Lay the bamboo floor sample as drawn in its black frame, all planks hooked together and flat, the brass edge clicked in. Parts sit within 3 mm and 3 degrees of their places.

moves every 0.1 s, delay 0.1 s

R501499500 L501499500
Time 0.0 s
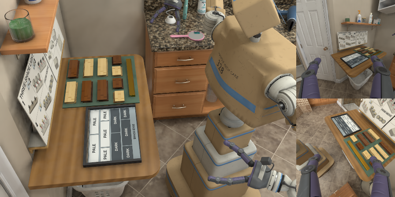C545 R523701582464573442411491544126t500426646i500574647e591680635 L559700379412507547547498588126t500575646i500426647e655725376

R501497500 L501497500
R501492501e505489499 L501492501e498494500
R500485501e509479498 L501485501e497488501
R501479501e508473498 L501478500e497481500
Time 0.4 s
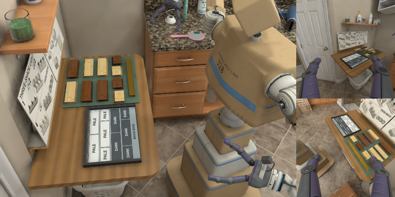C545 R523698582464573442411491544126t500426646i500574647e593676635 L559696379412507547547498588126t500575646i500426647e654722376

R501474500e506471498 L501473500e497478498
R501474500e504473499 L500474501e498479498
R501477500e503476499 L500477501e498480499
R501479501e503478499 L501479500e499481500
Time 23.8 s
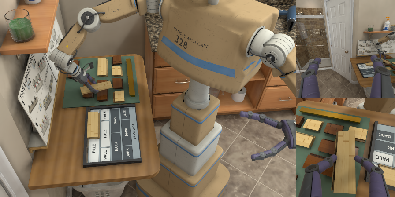C545 R435761523550585517522506403043t500470646i500530646e439668533 L573665377400507502501498600126t500575646i500426647e657691418

R511500448496538499500
R509501449495537500500
R508501447494538501500
R505501448494537501500
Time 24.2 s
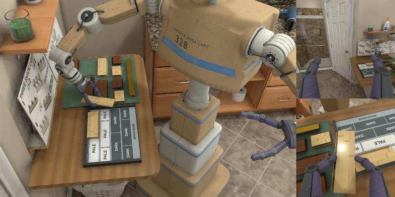C545 R440761500551585485469502405043t500470646i500530646e439672543 L573665377400507502502498600126t500575646i500426647e657691418

R503501447494538502500
R503502445494538503500
R503502444495538504500
R504501444495538504500
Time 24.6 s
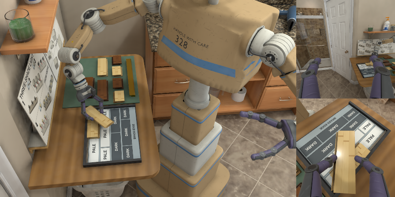C545 R441763476532584456425495434043t500470646i500530646e441681551 L573665378400507502502498600126t500575646i500426647e657691418

R504501446495538505500
R505502451496534505500e512521483
R505503456497528504500
R506505457498517503500
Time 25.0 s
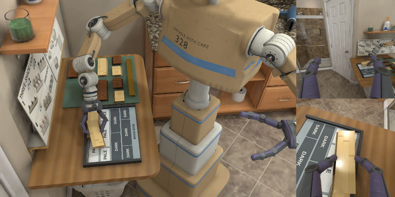C545 R443764454502582443403488479043t500470646i500530646e446689544 L573665378400507502501498600126t500575646i500426647e657691418

R506508461
R505506472
R503503483
R501501494
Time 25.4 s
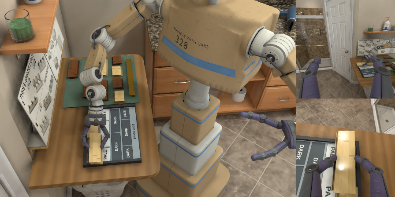C545 R445767439496582443402487489043t500470646i500530646e451692532 L573665377400507502501497600126t500575646i500426647e657691418

R500500498
R500499500
hold
hold
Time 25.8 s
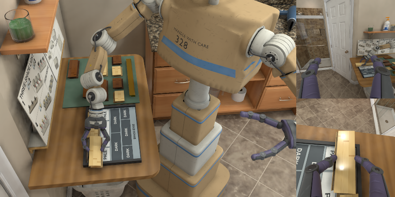C545 R445768437495582443402486489043t500470646i500530646e452693531 L573665377400507502501498600126t500575646i500426647e657692418

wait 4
R500499503
hold
R500498502
hold
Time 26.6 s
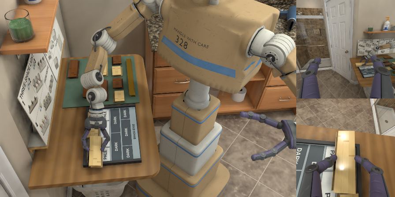C545 R445768438495582443402486489043t500470646i500530646e452693531 L573665377400507502501498600126t500575646i500426647e657692418

hold
R497502503499501500500
R493504504
R492505504498501501500
R494504504
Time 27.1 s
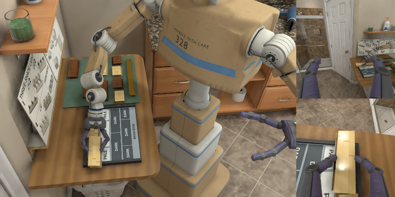C545 R443769438494581442401486490043t500470646i500530646e452693532 L573665377400507502501498600126t500575646i500426647e657691418

R496503507
R498500510
R499499511
R498499512
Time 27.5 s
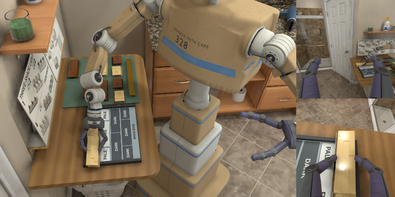C545 R442770441494581441402485490043t500470646i500530646e451694535 L573665377400507502501498600126t500575646i500426647e657691418

R499499512
R499499512
R499499512
R499499512
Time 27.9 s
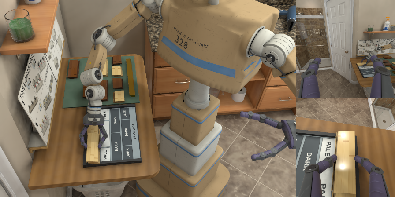C545 R441771445494581441402485490043t500470646i500530646e450694540 L573665377400507502502498600126t500575646i500426647e657691418

R499500508501500500500
R499500504502500500500
R500501502503500500500
R500502501503500500500
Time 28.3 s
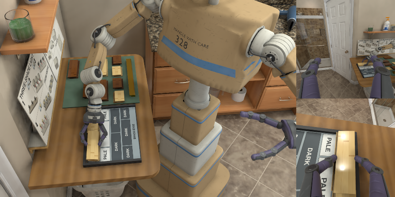C545 R441771448493582443402485490043t500470646i500530646e450694540 L573665377400507502501498600126t500575646i500426647e657691418

R500502501502500500500
R500501501501500500500
hold
hold
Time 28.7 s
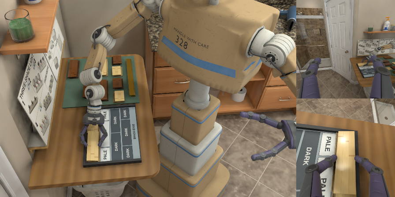C545 R441772447494583445402485490043t500470646i500530646e450694538 L573665377400507502501498600126t500575646i500426647e657691418

R500499501
hold
Rt500519494i500472491
Rt500507499i500490498
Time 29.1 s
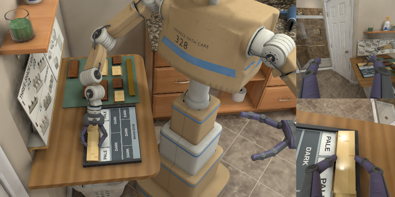C545 R441773447493583445402485490044t500469646i500530647e451694538 L573665377400507502501498600126t500575646i500426647e657691418

Rt500499500i500501500
Rt500497500i500503500
Rt500496500i500504500
hold
hold
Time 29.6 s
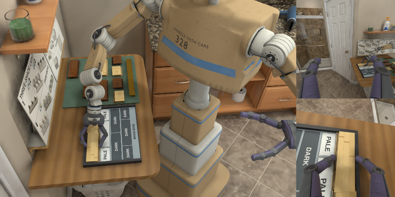C545 R441772447494583445402485490052t500465646i500534647e451694538 L573665377400507502501498600126t500575646i500426647e657691418

Rt500499500
Ri500501500
R500498502
R500497502
R496498501
R493498500
R494499500
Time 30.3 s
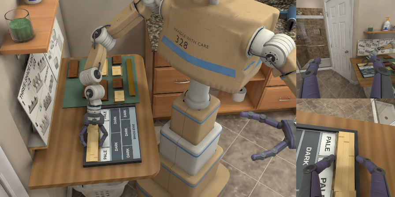C545 R440772447493583445402485490054t500464646i500535647e450693538 L573665377400507502501498600126t500575646i500426647e657691418

R497499501
hold
hold
R500491501t500498500i500502500e496493499
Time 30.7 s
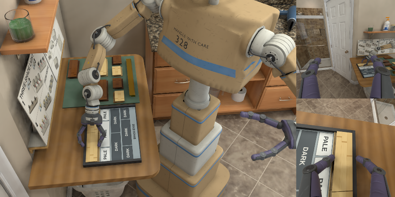C545 R438772447494583445402486490055t500464646i500535647e450693538 L573665377400507502501498600126t500575646i500426647e657691418

R501483503501499501500
R505480512503494504500i500502500
R508481520506487508500
R508487522510477513500
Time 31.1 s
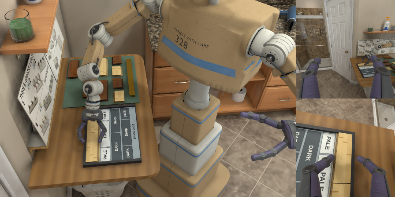C545 R440765451493585448404480480058t500462646i500537647e446688541 L573665377400507502502498600126t500575646i500426647e657691418

R507493521514470517500
R508497523516466517500
R509497527517464516500
R509497530517463514500
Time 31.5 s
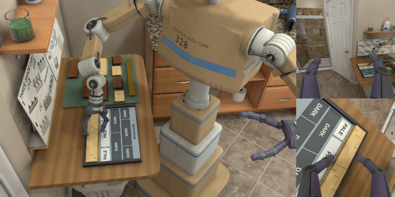C545 R444764461492593463432468434059t500462646i500537647e443682539 L573665377400507502501498600126t500575646i500426647e657691418

R509498530516463512500e495484489
R510498530517462510500
R510497530517462509500
R510497530517461507500
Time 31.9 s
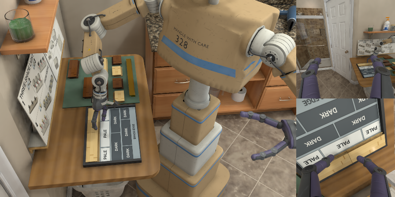C545 R448763474491598481482480404059t500462646i500537647e441676536 L573665377400507502501498600126t500575646i500426647e657691418

R510498529517461505500
R510498529517461503500e499481480
R510498529518461501500e498471476
R509498530518461500500e501473474
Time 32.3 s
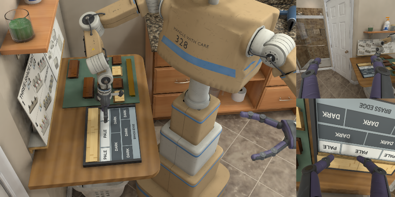C545 R452763486491600500538503407059t500462646i500537647e441669530 L573665377400507502501498600126t500575646i500426647e657691418

R509498530518461498500e503477477
R509497530517462495500e505484479
R509498529517462493500e506493483
R509499527517462491500
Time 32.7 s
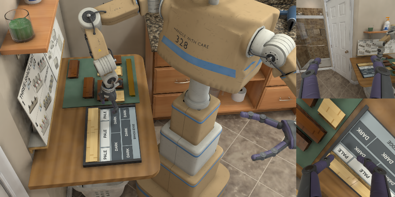C545 R455762498490598519582519445059t500462646i500537647e442662522 L573665377400507502501498600126t500575646i500426647e657691418

R508499524517463490500e510497478
R507499521517463488500e512492474
R507500521516465487500
R509502529512475490500
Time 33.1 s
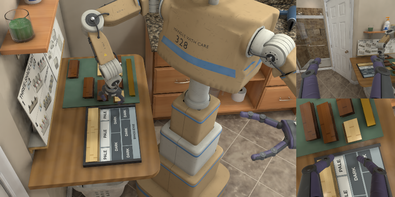C545 R459763508491592537599510499059t500462646i500537647e446660514 L573665377400507502501497600126t500575646i500426647e657692418

R512504539507487495500
R513508543503495498500
R512510538
R508508527
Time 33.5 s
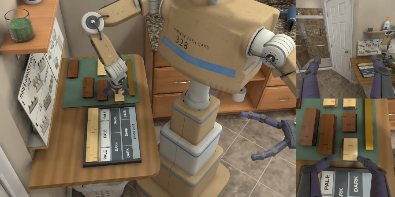C545 R463766524490590541599506511059t500462646i500537647e444664519 L573665378400507502501498600126t500575646i500426647e657692418

R505504515
R503502508
hold
hold
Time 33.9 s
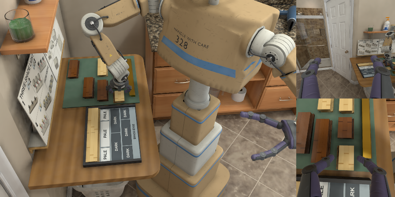C545 R465767528490590542599506511059t500462646i500537647e443666521 L573665377400507502502498600126t500575646i500426647e657692418

R500499502
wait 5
R500500501
hold
hold
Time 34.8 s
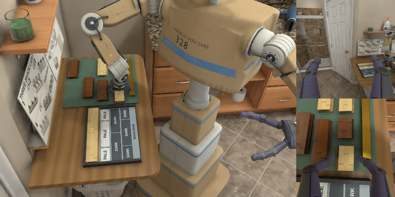C545 R465768528490590542599506511059t500462646i500537647e443666521 L573665377400507502501498600126t500575646i500426647e657692418

hold
R500504500500499500500
R500509500
R500512500499499500500
R500513501
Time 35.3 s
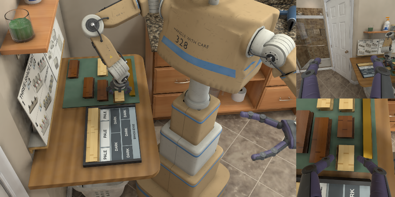C545 R465770527490590542599505512059t500462646i500537647e444669521 L573665377400507502501498600126t500575646i500426647e657692418

R499511501
R500509501
hold
R500501502
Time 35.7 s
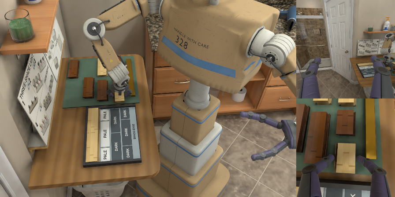C545 R465775527490591541599505512059t500462646i500537647e445672520 L573665377400507502501498600126t500575646i500426647e657692418

hold
hold
R500499501t500506500i500494500
Rt500512500i500488500
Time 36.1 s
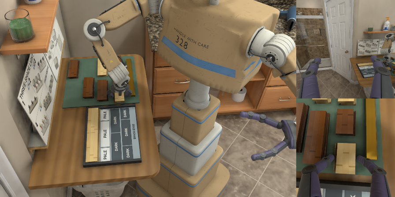C545 R465775527490591541599505512057t500463646i500536647e445672520 L573665377400507502501498600126t500575646i500426647e657692418

Rt500512500i500488500
Rt500503499i500494499
Rt500511496i500481494
Rt500520493i500468488
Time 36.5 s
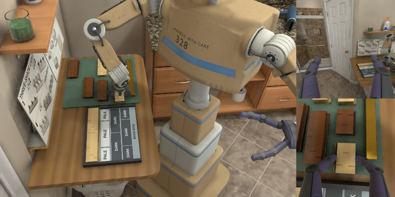C545 R465775527490591541599506512045t500469646i500531647e445672520 L573665377400507502501498600126t500575646i500426647e657692418

Rt500524492i500466487
Rt500526492i500465487
Rt500525492
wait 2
R500490501
R500481501
R498474498500503499500
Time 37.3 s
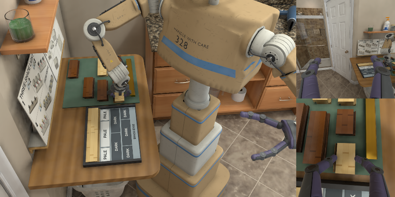C545 R465772527490591541599506513043t500470645i500530646e444669521 L573665377400507502501498600126t500575646i500426647e657692418

R496473495500508499500e494478502
R496480494501520500500
R495489494501531500500
R495494494500537500500
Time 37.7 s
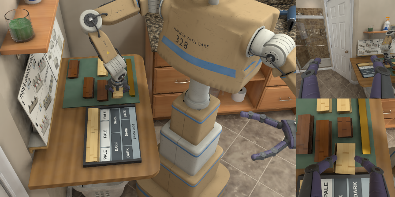C545 R464764525498591542600505493043t500470645i500530646e441662525 L573665377400507502501498600126t500575646i500426647e657691418

R494494494500538500500
R495495494500537500500
R495496493500538500500
R494496492500538500500
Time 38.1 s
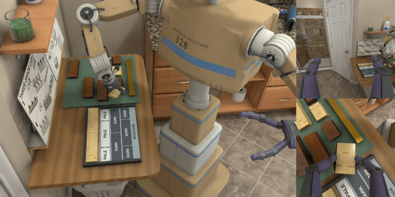C545 R462762521521591537581505441043t500470645i500530646e438662534 L573665377400507502501498600126t500575646i500426647e657691418

R494497492500538500500
R494497493500537500500e496500523
R495498493500538500500e497500525
R495498493499537500500
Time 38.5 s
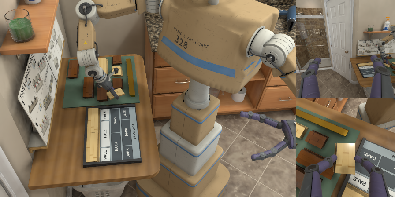C545 R460761517537590521537506407043t500470645i500530646e436662545 L573665377400507502502498600126t500575646i500426647e657691418

R495499493498537500500
R496500493497537500500
R496500493496538501500
R496500493495537502500
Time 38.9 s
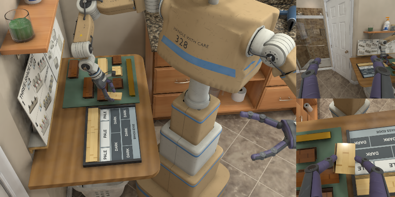C545 R458761513542591496483504402043t500470645i500530646e436664560 L573665378400507502502498600126t500575646i500426647e657691418

R497501493495537502500
R498501493496537503500
R498502492496537503500
R498502492496537504500e507500521
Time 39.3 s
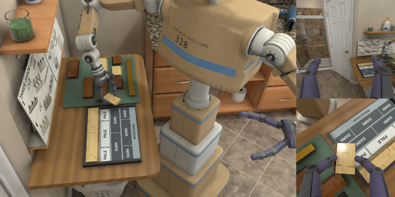C545 R456761509529591471435497424043t500470645i500530646e440665574 L573665378400507502502498600126t500575646i500426647e657691418

R498502492497538504500
R499501492498537504500
R499503491498536504500
R495506483498526504500
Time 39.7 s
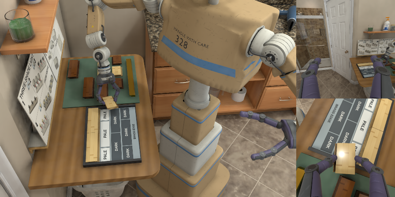C545 R454763505505591458405491470043t500470645i500530646e442667578 L573665378400507502502498600126t500575646i500426647e657691418

R491509477499514503500
R491509479500505501500
R495506487
R498502494
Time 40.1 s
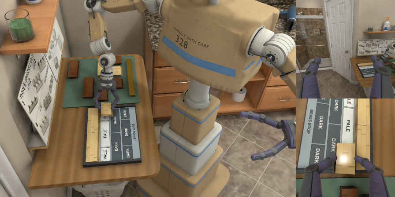C545 R450767496494590458401488488043t500470645i500530646e440671571 L573665377400507502501498600126t500575646i500426647e657691418

R499500498
hold
hold
hold
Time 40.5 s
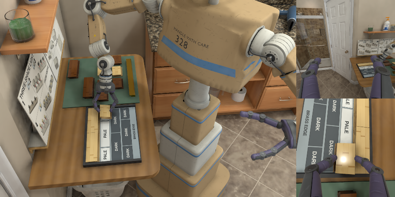C545 R450767495494590457401488488043t500470645i500530646e440672570 L573665378400507502501498600126t500575646i500426647e657691418

hold
hold
R501499501
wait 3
R499503502499500501500
R497507503
R496508504499500501500
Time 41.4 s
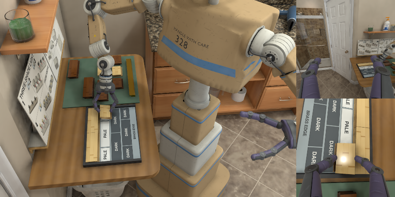C545 R449769495494590457402487488043t500470645i500530646e441673570 L573665377400507502501498600126t500575646i500426647e657691418

R496507505499500501500
R498505506
R499503506
R500502505
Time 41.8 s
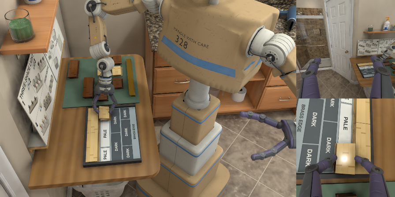C545 R448771497493590456402487488043t500470645i500530646e441674571 L573665378400507502501498600126t500575646i500426647e657691418

R500501503499500500500
R500500501
hold
hold
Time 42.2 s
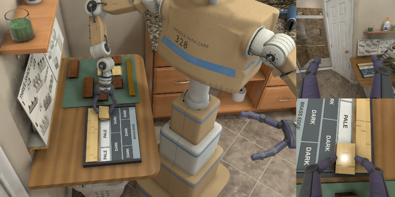C545 R448772497493589456402486488043t500470645i500530646e441674572 L573665378400507502501498600126t500575646i500426647e657691418

hold
Rt500513497i500481495
Rt500501500i500499500
Rt500498500i500502500
Rt500496500i500504500
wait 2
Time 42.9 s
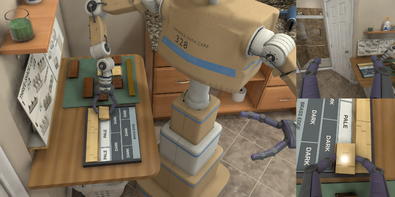C545 R448772497493589456402486488050t500466646i500533646e441674572 L573665378400507502501498600126t500575646i500426647e657691418

Rt500499500
Rt500499500i500501500
hold
R501498501
R498498501t500499500
R494499500e498497497
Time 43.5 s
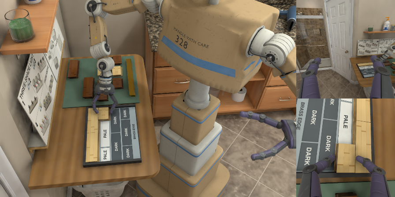C545 R448772497493589455402486488054t500464646i500535646e441674572 L573665378400507502501498600126t500575646i500426647e657691418

R493499500e497496494
R495499500e498498496
Re500500499
R499499501
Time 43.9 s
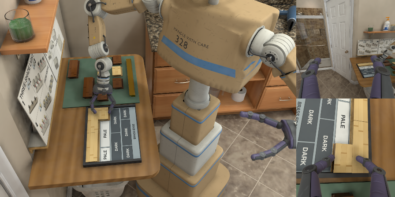C545 R445772497493589456402487488055t500463646i500535646e441673571 L573665377400507502501498600126t500575646i500426647e657691418

hold
Rt500501500
hold
R501494501t500499500i500503500
R502486501
